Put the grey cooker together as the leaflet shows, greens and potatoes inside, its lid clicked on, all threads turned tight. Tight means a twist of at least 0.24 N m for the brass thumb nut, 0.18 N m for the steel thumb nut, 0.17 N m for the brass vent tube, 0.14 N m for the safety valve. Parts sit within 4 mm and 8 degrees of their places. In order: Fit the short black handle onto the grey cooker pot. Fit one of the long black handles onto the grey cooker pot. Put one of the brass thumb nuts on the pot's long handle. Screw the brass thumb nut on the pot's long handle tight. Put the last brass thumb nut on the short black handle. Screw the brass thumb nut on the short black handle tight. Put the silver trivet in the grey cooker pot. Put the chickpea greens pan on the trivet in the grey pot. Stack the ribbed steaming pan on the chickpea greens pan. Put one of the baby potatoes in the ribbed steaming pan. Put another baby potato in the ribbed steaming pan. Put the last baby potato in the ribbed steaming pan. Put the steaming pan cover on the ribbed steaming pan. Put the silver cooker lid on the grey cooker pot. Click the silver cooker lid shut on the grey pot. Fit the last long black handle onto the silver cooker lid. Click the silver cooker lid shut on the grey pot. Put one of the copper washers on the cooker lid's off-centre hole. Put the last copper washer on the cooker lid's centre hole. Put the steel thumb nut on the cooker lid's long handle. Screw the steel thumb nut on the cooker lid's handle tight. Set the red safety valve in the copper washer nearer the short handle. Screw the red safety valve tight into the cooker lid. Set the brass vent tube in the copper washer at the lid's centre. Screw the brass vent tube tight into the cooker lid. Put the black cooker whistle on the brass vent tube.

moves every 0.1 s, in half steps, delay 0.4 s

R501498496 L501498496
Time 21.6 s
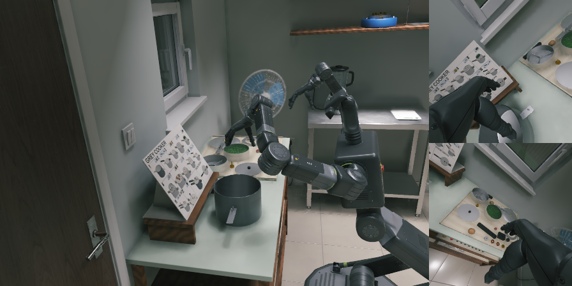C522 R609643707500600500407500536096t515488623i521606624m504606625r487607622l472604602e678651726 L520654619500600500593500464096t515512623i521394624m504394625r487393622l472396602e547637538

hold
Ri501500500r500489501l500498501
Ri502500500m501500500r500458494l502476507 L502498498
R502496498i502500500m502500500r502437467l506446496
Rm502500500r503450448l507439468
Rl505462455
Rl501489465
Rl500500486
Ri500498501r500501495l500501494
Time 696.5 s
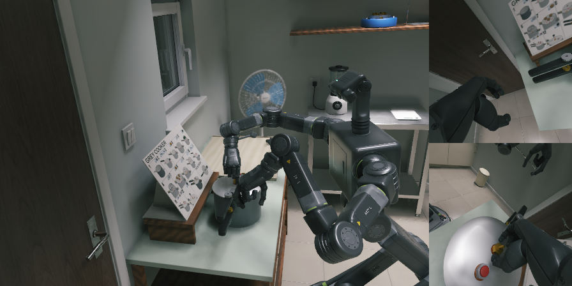C522 R512681585500600500500500400020t515522624i515571625m506544574r490540566l478539560e562639665 L521652490501600500600500505045t515483624i524424625m506423626r490459566l479461560e575655440

R502500502500504500500i500496500
Rt500503500i500496500
Rt500503500i500496500
hold
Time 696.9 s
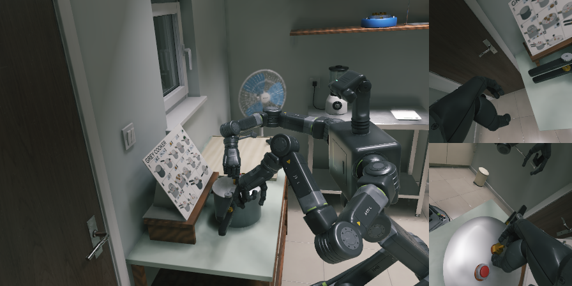C522 R512681585500600500498500400018t515524624i515569625m506544574r490540566l478539560e562639665 L521652490501600500600499505045t515483624i524424625m506423626r490459566l479461560e575655440

Rt500503500
Rt501504499i501495498
Rt502514496i503484495m500500498r500501498l501500498
Rt502524492i504476491m500500497r500500497
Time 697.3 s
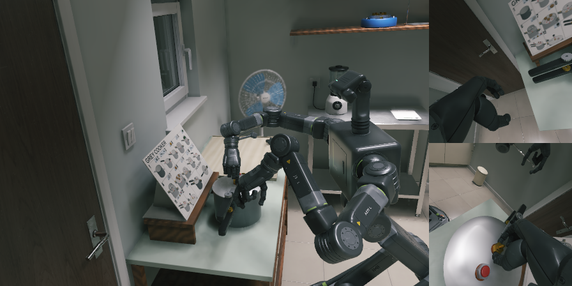C522 R512682585500600500497500400012t515527624i515565625m506544574r490540566l478539560e563639665 L521652490501600500600499505045t515483624i524424625m506423626r490459566l479461560e575655440

Rt502525491i504474490m500500497r500500497l501500497
R502496502500506500500m500500497r500500497
R502498502500538500500t503525491m500500497r500500497l501500497
R504498501502574500500t506524491i498477490m500500497r500500497e530466530
R504498501500590500500t509523492i497479491m500500497r500500497l500500498
R502498502500588502500t510521493i499480492m500500497r500501497l500500498e524452515
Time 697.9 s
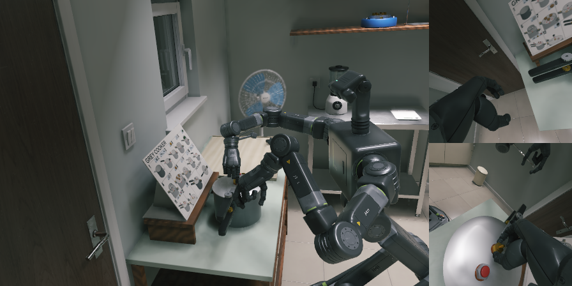C522 R512682585500600500497500400008t514530624i519562625m506544571r490540563l479539557e563639665 L521652490501600500600499505045t515483624i524424625m506423626r490459566l479461560e575655440

R499498504500586500500t507516495i503484494m500500497l500500498
R502498502500586500500t505512497i501487496m500500497r500501498l500501498e500452486
R502500500500586500500t502509498i502490497m500501498
R502498500502592500500t501507498i501491497m500501498r499501499l500501499
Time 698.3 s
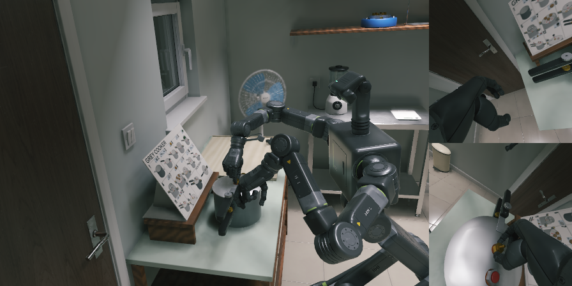C522 R512682585500600500450500413008t514530624i516562625m507544567r490540559l479539554e567634670 L522652490501600500600499505045t515483624i524424625m506423626r490459566l479461560e575656440

R502498500502602500500r499501499l500501499e463468447
R502498502502610500500t501508498i501489497
R502498502502614500500t501512496i502485495r500501499l500501499e448472410
R502498502502612500500t501518494i503479493
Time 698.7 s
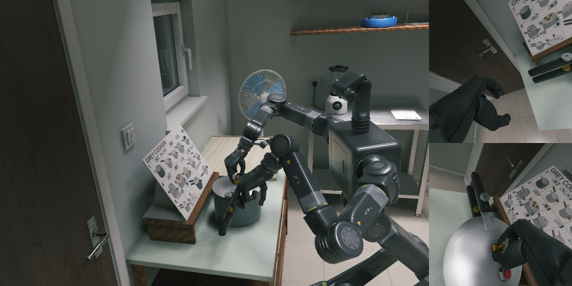C522 R512682585501600499409500458009t517530624i516564625m507544563r490541557l479540552e568626668 L521652490501600500600499505045t515483624i524424625m506423626r490459566l479461560e575655440

R502498502502612500500e455482401
R502498502502612498500t501519494r500501500e461486400
R504498503502612498500e476464396
R504498503502610498500t501517495i503483494e488452393
